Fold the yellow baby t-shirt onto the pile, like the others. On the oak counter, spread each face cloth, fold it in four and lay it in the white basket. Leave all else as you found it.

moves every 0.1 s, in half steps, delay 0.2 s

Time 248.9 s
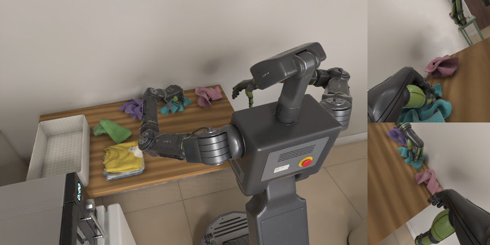C545 R562712500500600500432500574084t515497625i521596626m504597625r487597621l472596607e656675485 L489731525534589531435545440001t515464626i522447626m504448627r488451622l473451609e461700423

hold
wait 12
L502474497499496502500e488484497
L502450497497494505500
L501440494497494505500
L502442492495494504500
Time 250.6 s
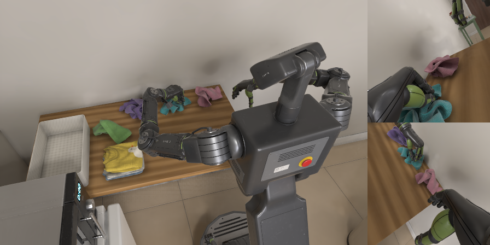C545 R562712500500600500432500574084t515497625i521596626m504597625r487597621l472596607e656675485 L489729525533589531435545439000t514463626i520448626m504449626r488453622l472451609e460698422

L502442489495494504500
L504442490495492504500
L502444489495490504500
L503446488498488503500
L502446482500486500500
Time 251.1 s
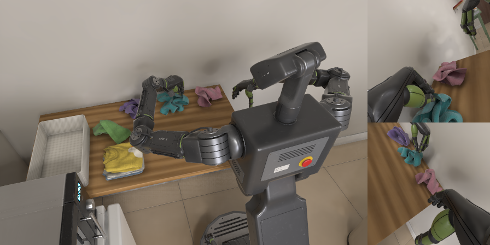C545 R562712500500600500432500574084t515497625i521596626m504597625r487597621l472596607e656675485 L489715523527592529437540433000t514463626i520448626m504449626r488453622l472451609e454691420

L501446479500484500500e478472479
L502446478500482500500
L502448473500482500500
L502450471500482500500
L502450471500482500500
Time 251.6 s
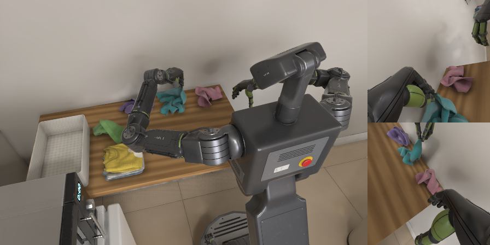C545 R562712500500600500432500574084t515497625i521596626m504597625r487597621l472596607e656675485 L489699519521593531447538424000t514463626i520448626m504449626r488453622l472451609e448683415

L501450468500482500500
L502452466500482500500
L503452464500482500500
L503454464500482500500
L503456464500480500500
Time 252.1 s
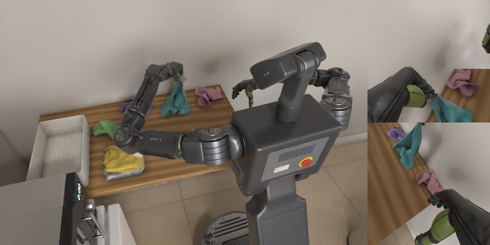C545 R562712500500600500432500574084t515497625i521596626m504597625r487597621l472596607e656675485 L489686510515593534461538416000t514463626i520448626m504449626r488453622l472451609e443677408

L504458463501480498500
L504460463501480498500
L503460460503480499500
L505462458503480499500
L506464456503480499500
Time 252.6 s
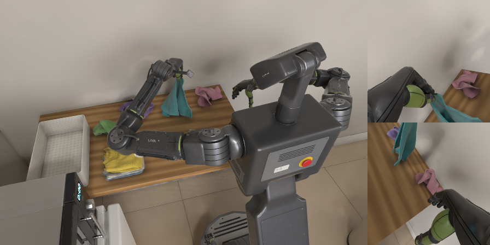C545 R562712500500600500432500574084t515497625i521596626m504597625r487597621l472596607e656675485 L489676502510592537476538411000t514463626i520448626m504449626r488453622l472451609e441672403

L507464455503480499500
L508466453502478501500
L507468450502478501500
L507470455503482499500
L506482471503490499500
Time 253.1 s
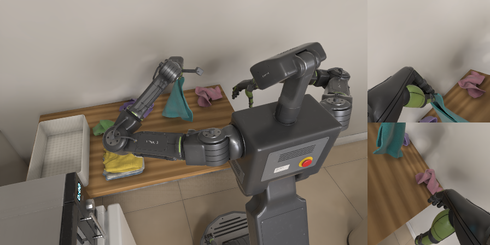C545 R562712500500600500432500574084t515497625i521596626m504597625r487597621l472596607e656675485 L489666490503591541494541409000t514463626i520448626m504449626r488453622l472451609e439667399

L502492489500496500500
L501498498
hold
hold
hold
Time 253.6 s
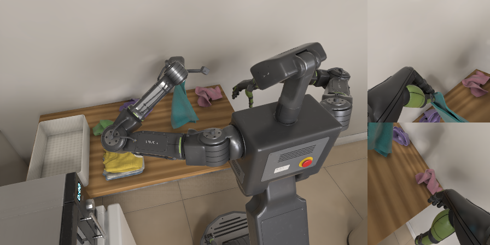C545 R562712500500600500432500574084t515497625i521596626m504597625r487597621l472596607e656675485 L490661483498591542505542410000t513463626i520448626m504449626r488453622l472451609e439665398

hold
L504496498
hold
hold
hold
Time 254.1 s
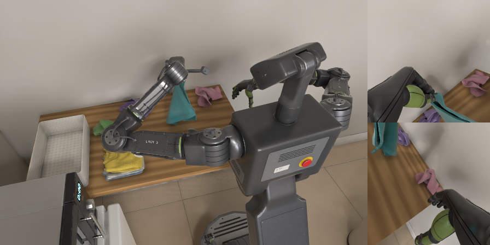C545 R562712500500600500432500573084t515497625i521596626m504597625r487597621l472596607e656675485 L490661483498591542504542409000t513463626i520448626m504449626r488453622l472451609e439665398

L502498497
hold
hold
hold
hold
